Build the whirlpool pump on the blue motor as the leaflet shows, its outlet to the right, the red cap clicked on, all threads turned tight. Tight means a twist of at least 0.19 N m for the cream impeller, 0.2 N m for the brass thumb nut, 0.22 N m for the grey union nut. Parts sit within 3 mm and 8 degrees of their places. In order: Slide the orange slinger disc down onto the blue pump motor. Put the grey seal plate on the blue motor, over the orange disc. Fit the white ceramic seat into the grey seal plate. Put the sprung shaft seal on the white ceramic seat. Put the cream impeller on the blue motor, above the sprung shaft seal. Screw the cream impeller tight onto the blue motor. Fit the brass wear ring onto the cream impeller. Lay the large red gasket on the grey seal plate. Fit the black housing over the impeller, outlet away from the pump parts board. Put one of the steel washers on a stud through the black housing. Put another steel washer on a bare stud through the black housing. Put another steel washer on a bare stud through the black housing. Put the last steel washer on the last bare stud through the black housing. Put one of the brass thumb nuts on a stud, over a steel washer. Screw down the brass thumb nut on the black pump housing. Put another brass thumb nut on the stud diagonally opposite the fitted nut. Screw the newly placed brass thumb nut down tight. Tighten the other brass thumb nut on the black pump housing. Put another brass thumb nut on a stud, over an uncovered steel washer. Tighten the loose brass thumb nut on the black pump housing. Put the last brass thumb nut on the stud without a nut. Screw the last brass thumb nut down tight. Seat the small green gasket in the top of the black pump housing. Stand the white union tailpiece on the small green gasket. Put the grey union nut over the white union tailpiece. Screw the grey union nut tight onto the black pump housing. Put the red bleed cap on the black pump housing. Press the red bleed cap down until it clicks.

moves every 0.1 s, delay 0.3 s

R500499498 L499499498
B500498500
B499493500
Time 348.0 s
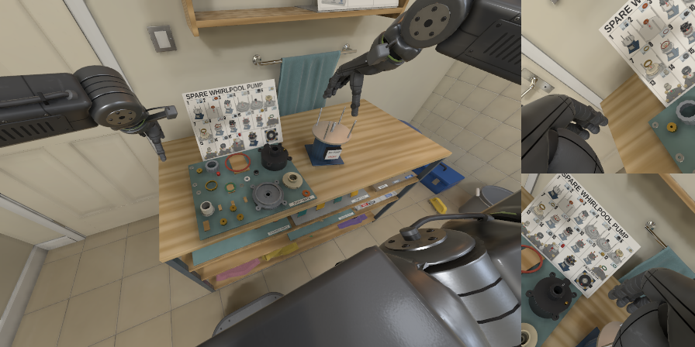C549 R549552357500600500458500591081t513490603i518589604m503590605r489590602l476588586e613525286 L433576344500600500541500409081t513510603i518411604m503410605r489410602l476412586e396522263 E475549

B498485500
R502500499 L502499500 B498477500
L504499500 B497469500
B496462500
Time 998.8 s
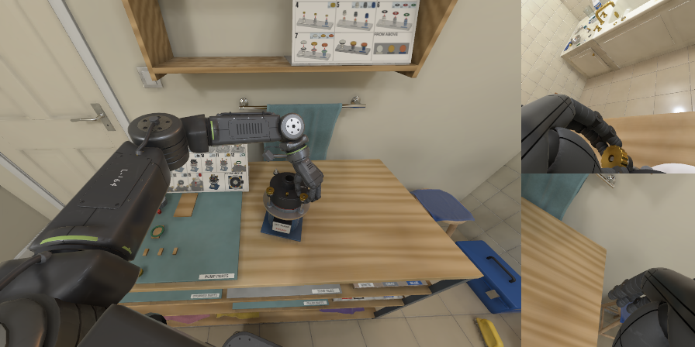C542 R619558290500600500531500595081t513490603i518589604m503590605r489590602l476588586e621533195 L531597337500600500432500573016t513475604i520447606m506446605r492464547l481465543e449547330 E518542

L499499500500503500500
L499499499500505500500
L499499499500508500500
L499499499500509500500
L499499499500509500500t495471487i498513496m499514494
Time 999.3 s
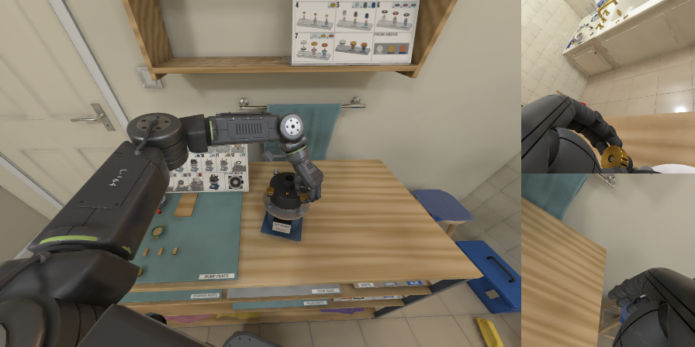C542 R619558290500600500531500595081t513490603i518589604m503590605r489590602l476588586e621533195 L531597337500600500431500572016t513475604i521447605m506446605r492464547l481465543e449547330 E518542

L497499498500509500500t505476490i498513495
L496499499500507500500t515486495i497513495m498509496
Lt511498502i497512496m498509497
L497500500500499500500t511502503i497509497m499506498
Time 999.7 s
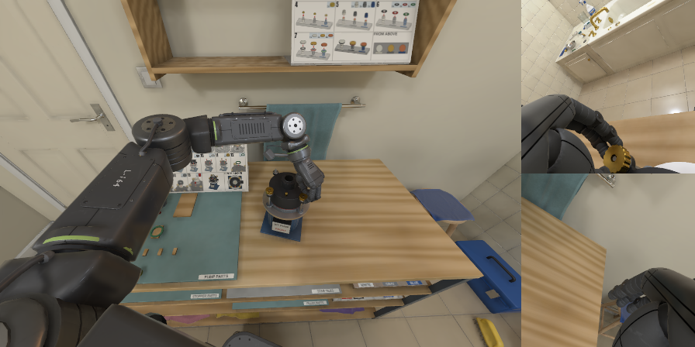C542 R619558290500600500531500595081t513490603i518589604m503590605r489590602l476588586e620533195 L532597337500600500437500578002t499463598i521448605m506449604r492464547l481465543e450547330 E518542

L497500500500498500500t511503504i498508498
Lt510502503i498510497m500508497
hold
Lt510501502
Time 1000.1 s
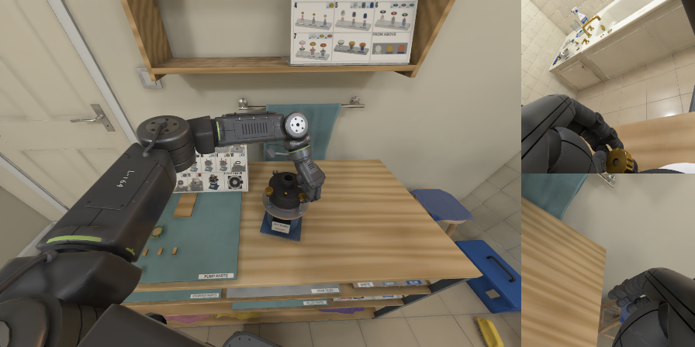C542 R619558290500600500531500595081t513490603i518589604m503590605r489590602l476588586e620533196 L532597337500600500441500581000t503454596i520451605m505450604r492464547l481465543e451548330 E518542

Lt510500502i498510497m499508497
L495501501t509500502
L495499501t507505503i499506498m499504498r500500501l500500501
L495496501t508516506i500497499m500496499r500501505l501501503
L494493502t508525507i500490500m500490500l501503505
L492490503t508528507i500489499m500490500r500502507l500502504
L491492503t507529506i500491500r500501504
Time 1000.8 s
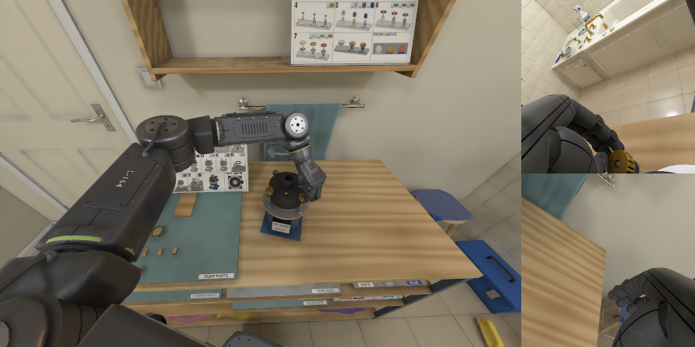C542 R619558290500600500531500595081t513490603i518589604m503590605r489590602l476588586e620533196 L532596337500600500440500580000t503454597i520451606m506451605r492464547l481465543e451548330 E518542

L490494503t511527505i500496500m499497500l500500501
L494496502500494500500t507510501r500500501l501500501
L498497500500487500500t503499500r500500501l501500501
L499498499501481500500t500494500l500500501
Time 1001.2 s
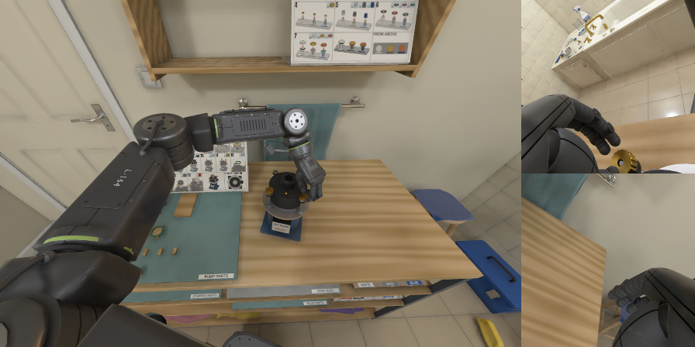C542 R619558290500600500531500595081t513490603i518589604m503590605r489590602l476588586e620533195 L531594337500600500440500580023t508476603i520441605m506441605r492466554l482467547e451547330 E518542

L499499499500478500500t498494500l500500502e482492498
L498499499500477500500
L498499500500477500500
L498499499500477500500
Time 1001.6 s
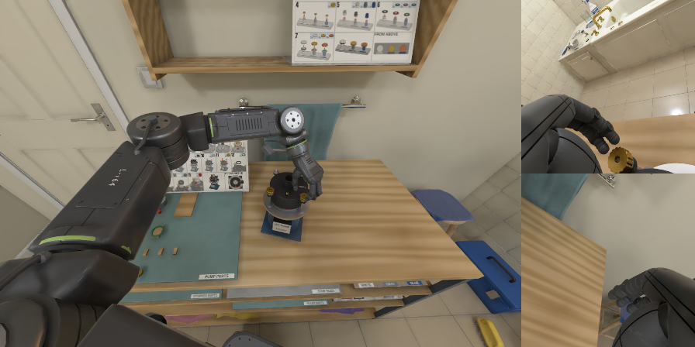C542 R619558290500600500531500595081t513490603i518589604m503590605r489590602l476588586e620533195 L530593338500600500432500574032t514484604i520440605m505440605r492466555l482467548e448546330 E518542

L498499499500476499500
L498499499500476499500
L498499499500476499500e487486496
L499499499500477500500
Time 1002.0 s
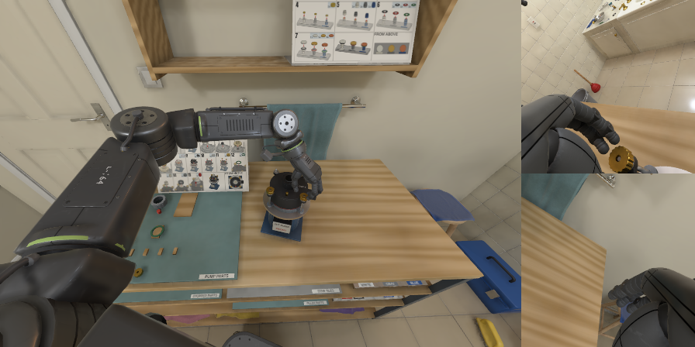C542 R619557290500600500531500595081t513490603i518589604m503590605r489590602l476588586e621533195 L530593338499600500416499555028t512481604i520440605m505440605r492466555l482467550e443543329 E518542

L499499499500477500500
L499500499500477500500
L498500499500478499500
L498499499500483499500
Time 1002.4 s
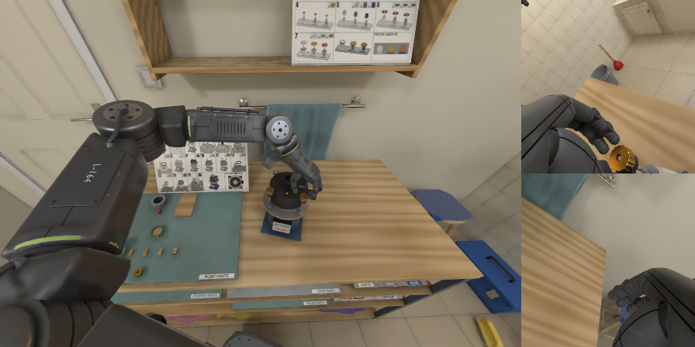C542 R619558290500600500531500595081t513490603i518589604m503590605r489590602l476588586e621533195 L530593338500600500405500532028t512481604i520440605m505440605r492466555l482467550e438539328 E518542

hold
hold
hold
hold
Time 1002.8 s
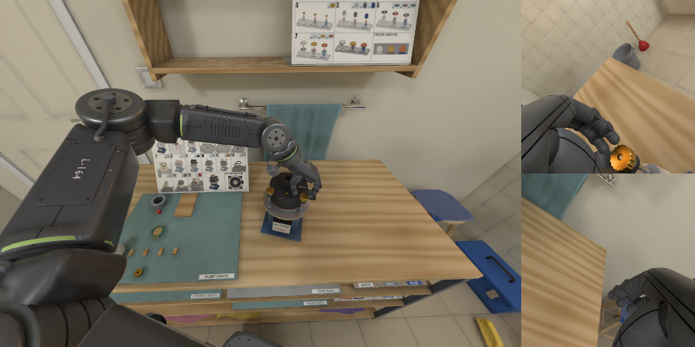C542 R619558290500600500531500595081t513490603i518589604m503590605r489590602l476588586e621533195 L530593338500600500400500509028t512481604i520440605m505440605r492466555l482467550e436534326 E518542

hold
L501503498
L502506497
L503509497e507499501
L501509498501500501500e506500501
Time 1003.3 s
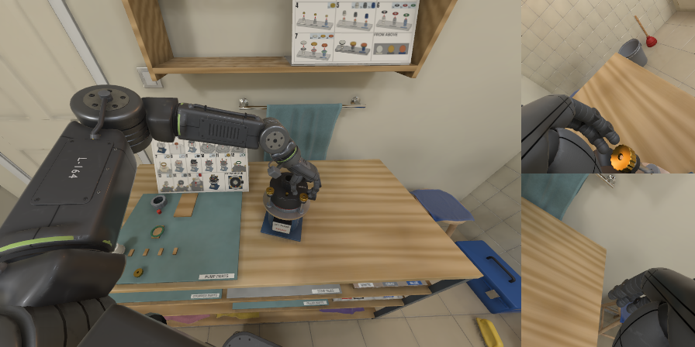C542 R619558290500600500531500595081t513490603i518589604m503590605r489590602l476588586e621533195 L530593338500600500400500505028t512481604i520440605m505440605r492466555l482467550e436533326 E518542

L500507499e505501501
L499506499e503502501
Le502502501
hold
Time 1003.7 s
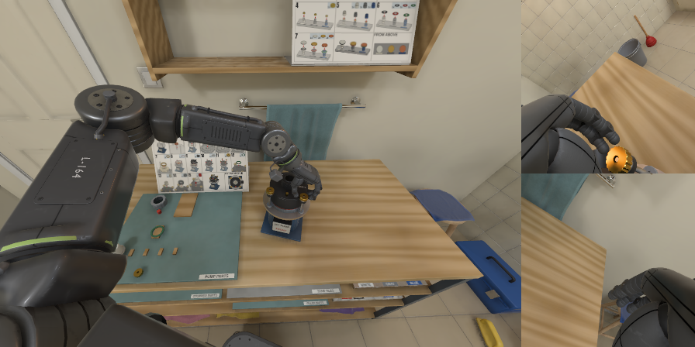C542 R619558290500600500531500595081t513490603i518589604m503590605r489590602l476588586e621533195 L531596337500600500400500505028t512481604i520440605m505440605r492466555l482467550e437533326 E518542

hold
hold
Lt500498500i500503500m500502500
Lt500495500i500506500m500505500
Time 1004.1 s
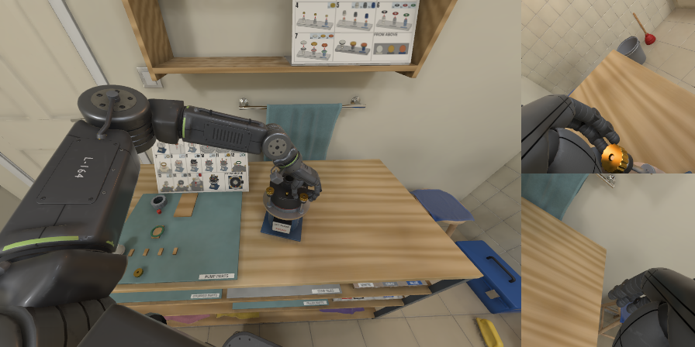C542 R619558290500600500531500595081t513490603i518589604m503590605r489590602l476588586e621533195 L531597337499600501400499505028t512481604i520440605m505440605r492466555l482467550e438534326 E518542

hold
Lt500495500i500506500m500505500
Lt500498500i500501500m500505500
Lt501487496i499508498m500506498r500500499l500500499
Lt503473489i497514495m500512494r500500497l500500498
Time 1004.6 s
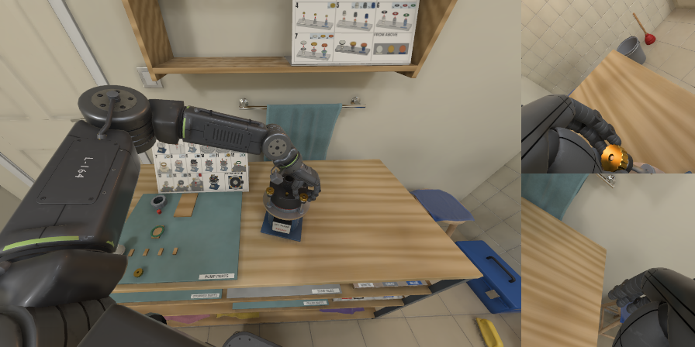C542 R619558290500600500531500595081t513490603i518589604m503590605r489590602l476588586e621533195 L531597337499600501400499505020t512477605i521445606m505444605r492466555l482467550e438534326 E518542

Lt504468485i497517493m499515492l501500498
Lt504475489i497514494m499512494l501500498
Lt505474489i498516494m499513494r500500498l501499498
L499499499500502499500t505473488i498517494m500514494r500500498
L499499500500509499500t506469485i497518493m500515493r500500498l500500498
L499499499500516500500t506470487i497517494r500500498l500500498
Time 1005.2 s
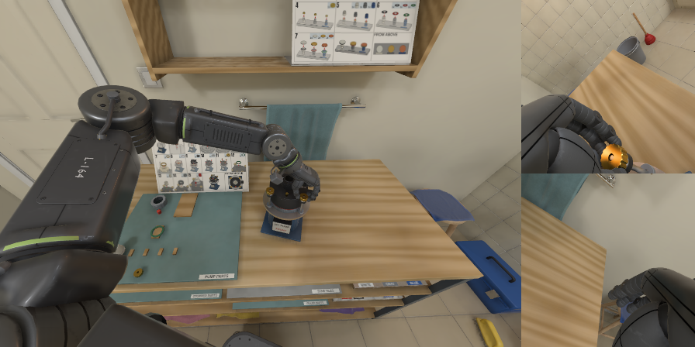C542 R619558290500600500531500595081t513490603i518589604m503590605r489590602l476588586e621533195 L531597337499600501400499506016t511474604i520446605m504446605r492466553l483467548e438534326 E518542

L498499499500519500500t505474489i497515495m501512495r500500498
L499499499499518500500t505470487i498518494m501513494r500500498l500500498
L498499499499515500500t503472487i497517493r500499498
L498499498499514500500t502471486i497518493l500499498
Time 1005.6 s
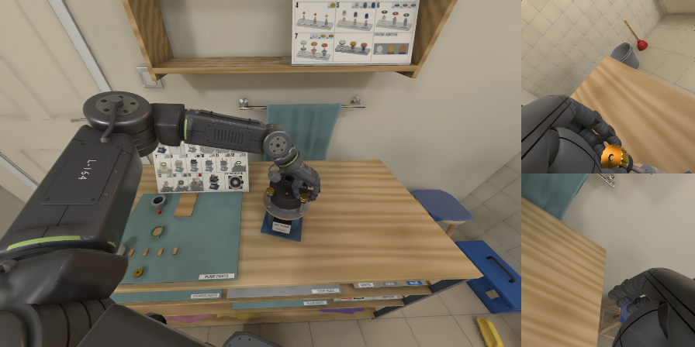C542 R619558290500600500531500595081t513490603i518589604m503590605r489590602l476588586e621533195 L531597337500600501401499515015t512474604i520446605m503447605r492466550l482467545e438536327 E518542

L498499498500513500500t502468484i496520492m500513493
L498499498500513500500t502466482i496521491m500515493r499499499e508506502
L498499498500513500500i496522491l500499500
L498499498500513500500
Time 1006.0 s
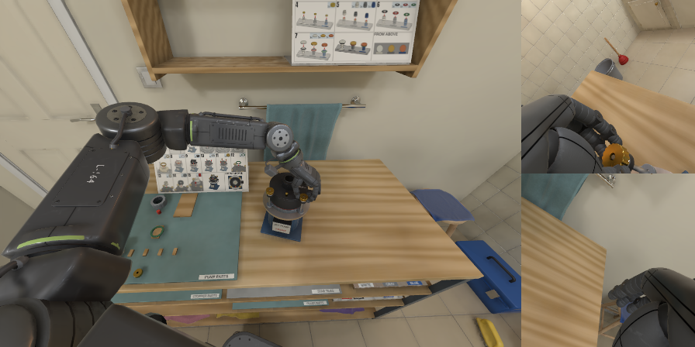C542 R619558290500600500531500595081t513490603i518589604m503590605r489590602l476588586e620533195 L531597337499600500405500531015t515474604i521445606m504448605r492466548l482466543e439541328 E518542

L498499497500513500500t500467483i494520492r500499499
L499499497500513500500t499470485i491514494m500514493
L499499497500513500500t497472488m500512494
L499499498500512500500t497474489i493514495
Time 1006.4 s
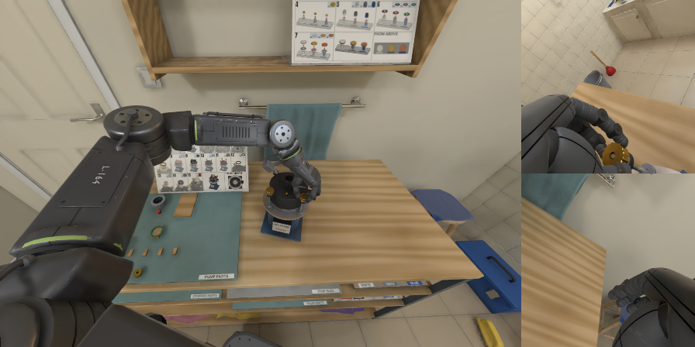C542 R619558290500600500531500595081t513490603i518589604m503590605r489590602l476588586e620533195 L531597337500600500410500543012t517473604i527450604m505448605r491465547l482465543e441543328 E518542

L498499498500510500500t496475490m500511495
Lt495476489i495514494m500510495
Lt494477490i495515494
Lt494478491
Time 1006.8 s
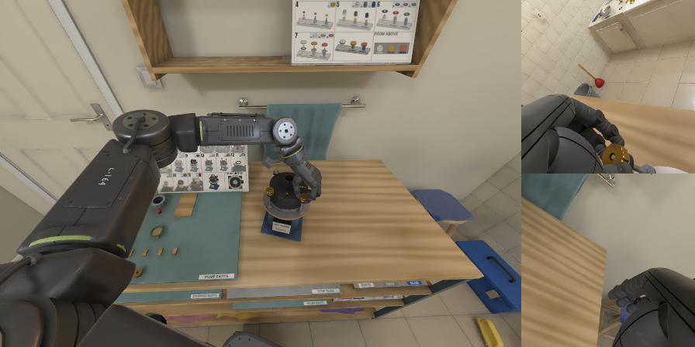C542 R619557290500600500531500595081t513490603i518589604m503590605r489590602l476588586e620533195 L531597337500600500416500555014t517474604i523447605m504448605r492464547l482465543e443545329 E518542

L499499498t494475489i496516494m501512495
Lt495472486i496518492m501513493
Lt498478491i497514495m501511495
Lt498492498i499505499m501504499
Lt500501500i500499500m500499500
Lt500501500i500498500m500498500
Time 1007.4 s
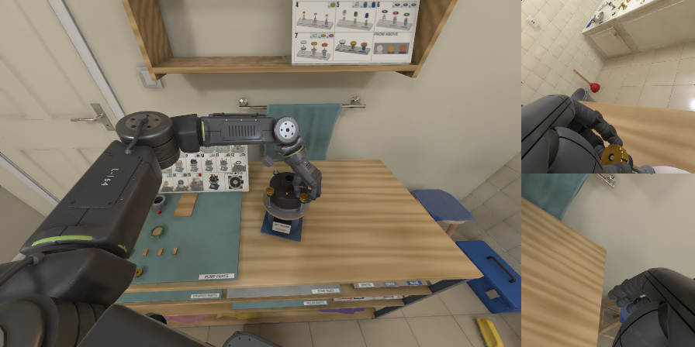C542 R619557290500600500531500595081t513490603i518589604m503590605r489590602l476588586e621533195 L531597337500600500418500558014t517473604i520447605m503448605r492464547l482465543e444546329 E518542

Lt499502500i499498500m500497500
Lt499502500i500498500m500497500
Lt499503500i500497500m500496500
hold
Lt499502500m501499500r500500501l500500501
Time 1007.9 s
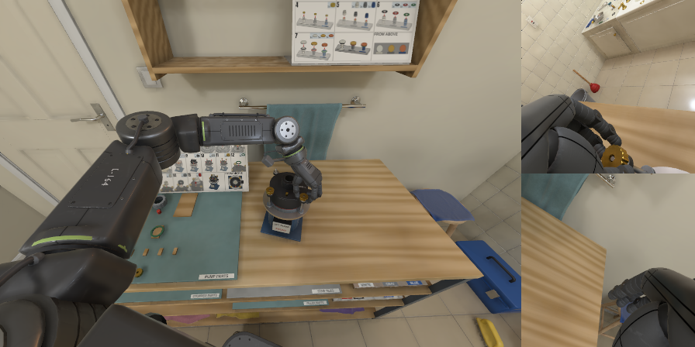C542 R619558290500600500531500595081t513490603i518589604m503590605r489590602l476588586e620533195 L531597337500600500418500558019t518476604i520444606m503445605r492464547l482465543e444546329 E518542

Lt498501500r500500503l500502502
L498500499500497500500t497501500m502500500r500501503l500501502
L498500499500486500500t497501500i499500500r500502505l501502504
L498499499500472500500t497500500r500501503e484484496
L498499499501457500500t498500500r500500503l500500502
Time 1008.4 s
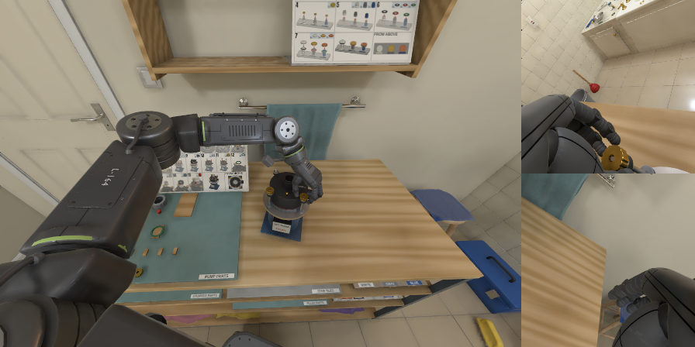C542 R619558290500600500531500595081t513490603i518589604m503590605r489590602l476588586e620533195 L531597337500600500419500558025t516479604i521441606m503442605r492464548l482465544e444546329 E518542

L498498499501449499500m501500500r500500503l500500501
L498498498501458498500r500500502l500500501e489463490
L498498498500474498500l501501502
Lr500500501l500500501
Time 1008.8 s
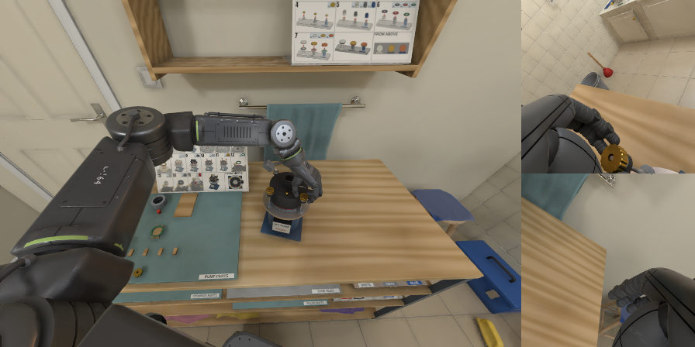C542 R619557290500600500531500595081t513490603i518589604m503590605r489590602l476588586e620533195 L531597337499600500408499538025t513479604i520441606m505442605r492466552l482467547e441542328 E518542

L499499499l500500502
hold
hold
hold
